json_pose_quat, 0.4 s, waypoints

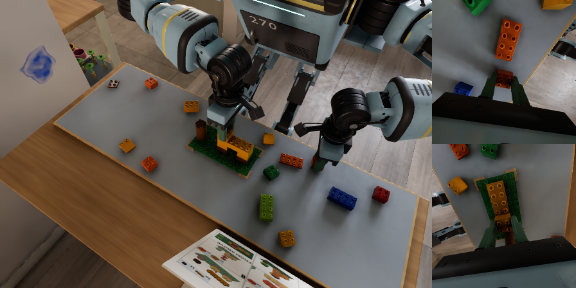R 495 40 94, 3 3 -100, 100 1 3, 30. L 404 284 29, 1 1 -100, -97 -25 -1, 30. Base. Camera 877 240 660, -49 -29 -82, -53 85 1
{"right": {"position": [0.495, 0.040, 0.094], "rotation": [0.001, 0.704, 0.710, 0.020], "gripper": 0.030}, "left": {"position": [0.404, 0.284, 0.029], "rotation": [0.005, -0.790, 0.613, -0.002], "gripper": 0.030}, "base": [0.000, 0.000, 0.000]}

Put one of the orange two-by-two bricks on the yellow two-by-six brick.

{"right": {"position": [0.496, 0.040, 0.082], "rotation": [-0.001, 0.704, 0.710, -0.005], "gripper": 0.000}, "left": {"position": [0.404, 0.284, 0.035], "gripper": 0.000}}
